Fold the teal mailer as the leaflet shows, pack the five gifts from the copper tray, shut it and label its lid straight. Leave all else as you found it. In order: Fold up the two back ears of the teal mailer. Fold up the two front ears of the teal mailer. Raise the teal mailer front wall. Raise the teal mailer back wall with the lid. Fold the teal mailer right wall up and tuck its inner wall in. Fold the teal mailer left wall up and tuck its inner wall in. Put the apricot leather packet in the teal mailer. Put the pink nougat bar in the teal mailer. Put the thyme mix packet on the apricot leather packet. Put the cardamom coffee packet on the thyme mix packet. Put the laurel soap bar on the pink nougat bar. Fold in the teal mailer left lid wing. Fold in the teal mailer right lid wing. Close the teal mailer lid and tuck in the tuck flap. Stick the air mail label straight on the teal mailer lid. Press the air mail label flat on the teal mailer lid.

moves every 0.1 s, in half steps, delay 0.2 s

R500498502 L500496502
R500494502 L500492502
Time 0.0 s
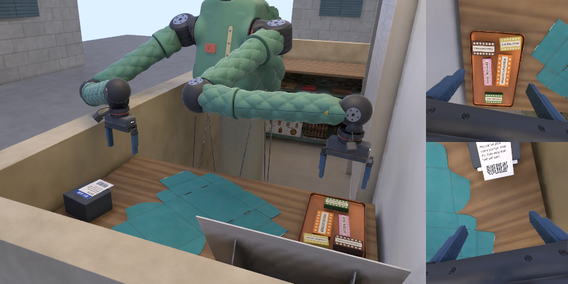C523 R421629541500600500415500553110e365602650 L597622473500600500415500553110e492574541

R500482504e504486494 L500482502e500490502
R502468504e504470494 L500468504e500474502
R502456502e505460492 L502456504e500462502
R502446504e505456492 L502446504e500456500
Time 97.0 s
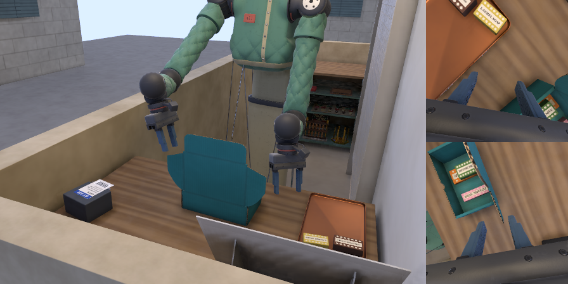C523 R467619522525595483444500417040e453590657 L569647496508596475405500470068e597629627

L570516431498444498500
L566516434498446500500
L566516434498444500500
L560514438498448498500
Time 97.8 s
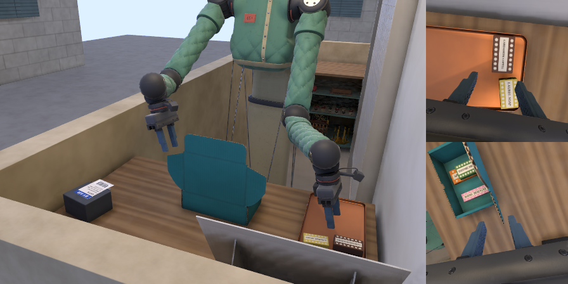C523 R467619522525595483444500417040e453590657 L599656468524596488456500410068e593612600

hold
hold
hold
L512526497500500496500
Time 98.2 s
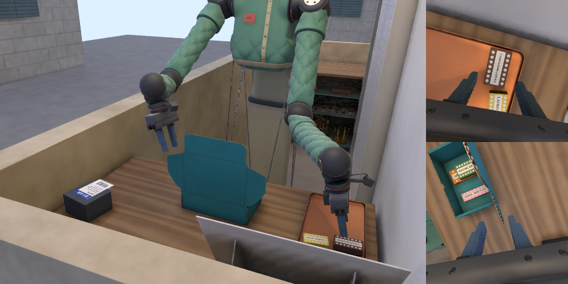C523 R467619522525595483444500417040e453590657 L602657464525596490464500407068e594611598

L526554492498500494500
L526556492
L520544495
L510530499
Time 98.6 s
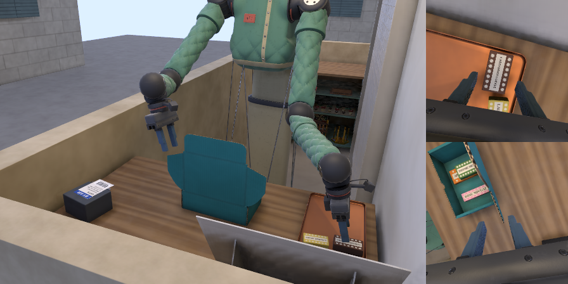C523 R467619522525595483444500417040e453590657 L605664463528595489464500407068e597610597

L502516504
hold
hold
L500496502500500500470
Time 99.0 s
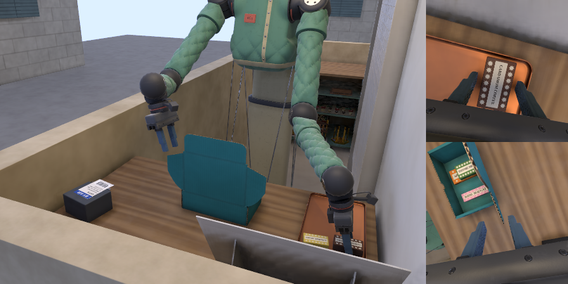C523 R467619522525595483444500417040e453590657 L607671462528595489464500407068e598610596

hold
hold
hold
hold
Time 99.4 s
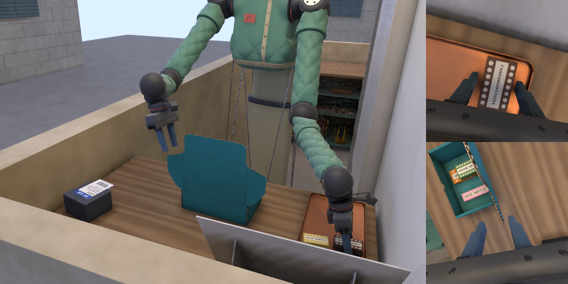C523 R467619522525595483444500417040e453590657 L607671462528595489464500407049e598610596

hold
hold
L498492504
L498484502
L500456502
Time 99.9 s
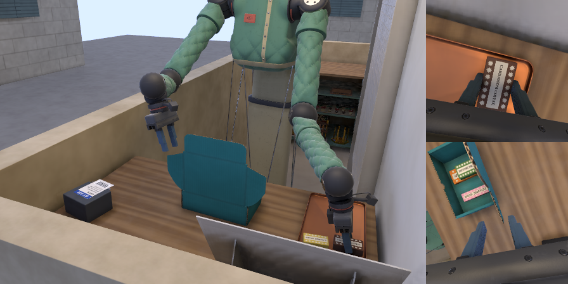C523 R467619522525595483444500417040e453590657 L607671462528595489464500407049e598610596

L498424504
L490406507502500504500
L485412509505500508500
L488442507
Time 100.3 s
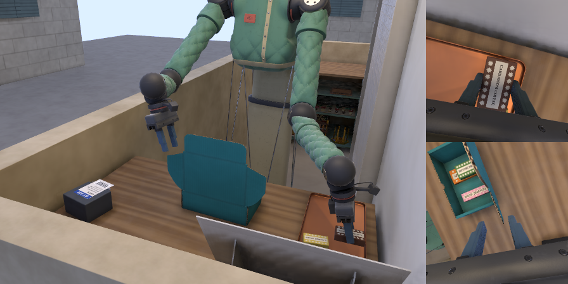C523 R467619522525595483444500417040e453590657 L606658463527596489464500407049e596610597

L496480504502500502500
L500496502
L500496502
L496494506498504500500
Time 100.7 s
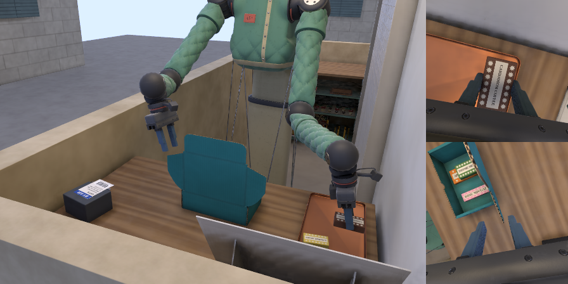C523 R467619522525595483444500417040e453590657 L605651463524597491464500407049e595609595

L483494521498516500500
L466494536500532500500
L447494553500552500500
L438494566500564500500e514542557
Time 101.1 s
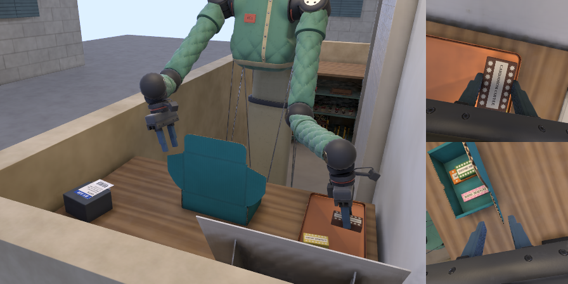C523 R467619522525595483444500417040e453590657 L601651467522597487452500412049e594613601

L432496570500568500500
L432496568500570500500
L430496571500572500500
L432496568502570500500
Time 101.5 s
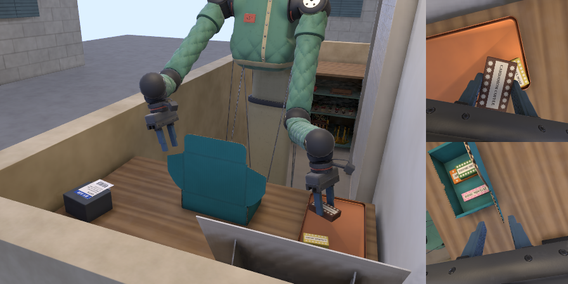C523 R467619522525595483444500417040e453590657 L587650481514596477415500447049e598624617

L428496567502572500500
L426496563500572502500
L417496555500572502500
L414496542500568500500
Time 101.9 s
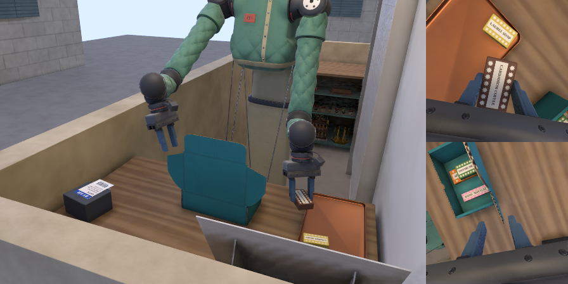C523 R467619522525595483444500417040e453590657 L571650496501597474400500499049e605630628

L412496538500556500500
L408496536500542502500
L406496534500522502500
L406496532500508500500
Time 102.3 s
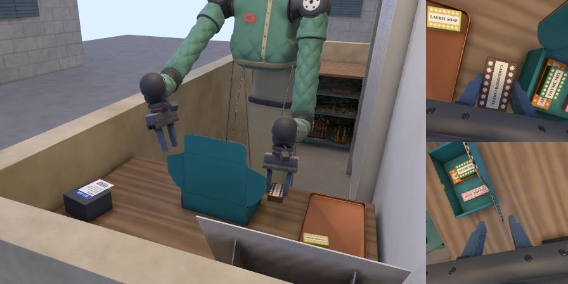C523 R467619522525595483444500417040e453590657 L552650504490597476408500540049e606631630

L406496532
L408496528
L415498523
L425502523
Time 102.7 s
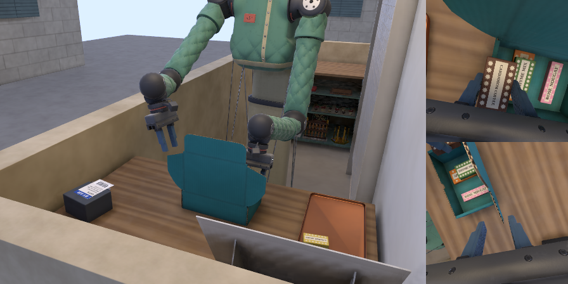C523 R467619522525595483444500417040e453590657 L531650510489597476410500543049e596630631

L455516515
L478530507
L494542500
L498548498
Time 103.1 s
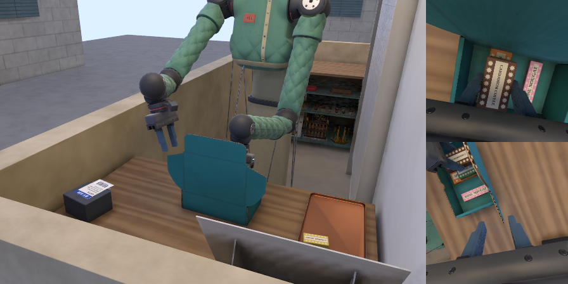C523 R467619522526595483444500417040e453590657 L520654513489597476410500543049e590629632

L500536500
L502520502
L502508502
L500500502500500500515
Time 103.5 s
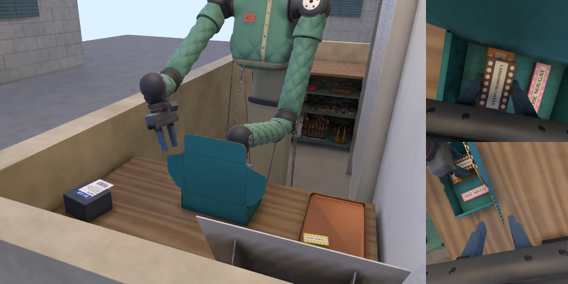C523 R467619522525595483444500417040e453590657 L520663512489597476410500543049e591630633

L500498502500500500512
hold
hold
L500494502
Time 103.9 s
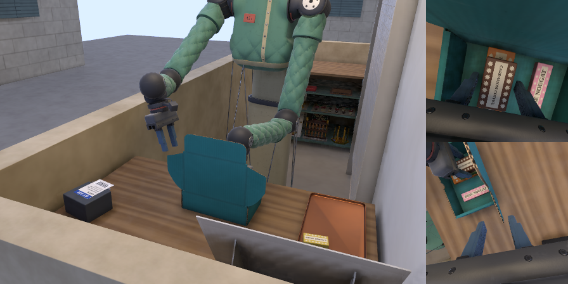C523 R467619522525595483444500417040e453590657 L520664512489597476410500543061e591630633

L500478504
L502458504
L509436511
L519422515
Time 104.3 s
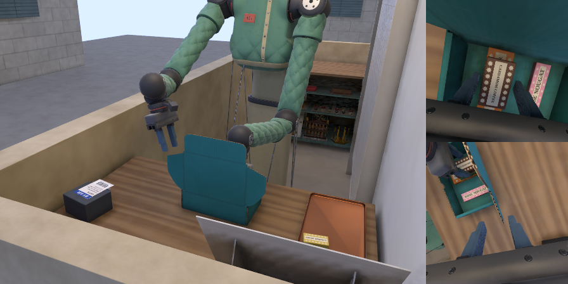C523 R467619522525595483444500417040e453590657 L520659512489597476410500543061e591630633

L542436505
L567460488500496500503
L583482475500480500500
L584492469500462500500
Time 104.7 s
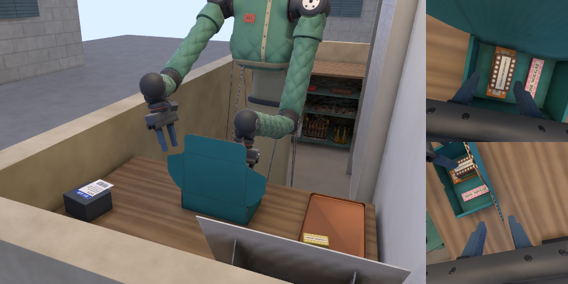C523 R467619522526595483444500417040e453590657 L529647513489596476409500542061e595630632

L586496468502446500500
L582496471500438500500
L584496469500434498500
L584496469500432498500
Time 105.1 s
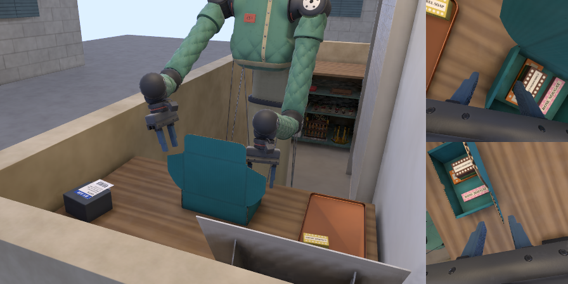C523 R467619522525595483444500417040e453590657 L548646505498597474400499506064e595630632

L582498467500434500500
L580500463500434500500
L569504448500432498500
L550512435500432498500
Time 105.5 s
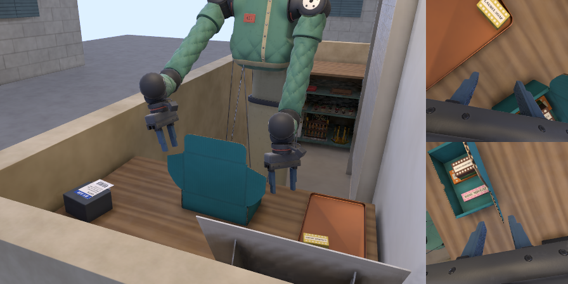C523 R467619522525595483444500417040e453590657 L566647497510597477410499457064e590628629

L535518424498432498500
L523520420498434498500
L515518425498440498500
L514514431498446500500
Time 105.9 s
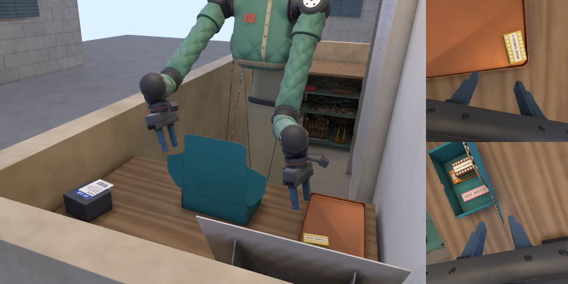C523 R467619522525595483444500417040e453590657 L575652481521597485442500418064e583618614

L511510447500456500500
L508504461500466500500
L503500482498482500500
hold
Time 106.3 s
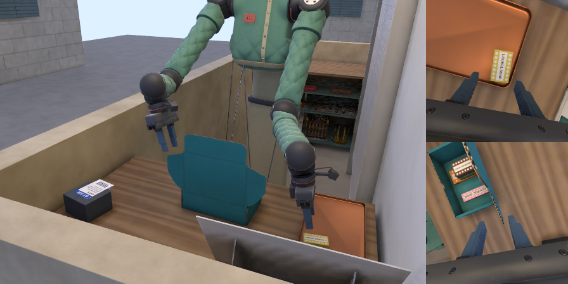C523 R467619522525595483444500417040e453590657 L578655468524597494473501404064e579607599

hold
hold
L514526499
L526554494
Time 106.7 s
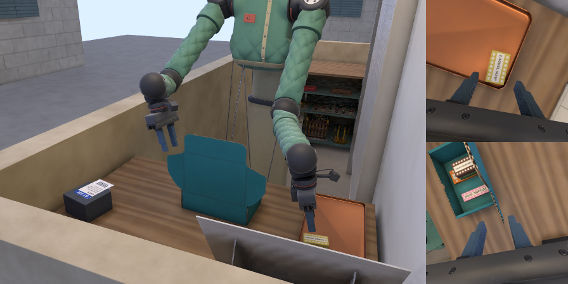C523 R467619522525595483444500417040e453590657 L578655468525597494476500403064e579606598

L528558496500502500500
L518546499
L508532501
L502516504
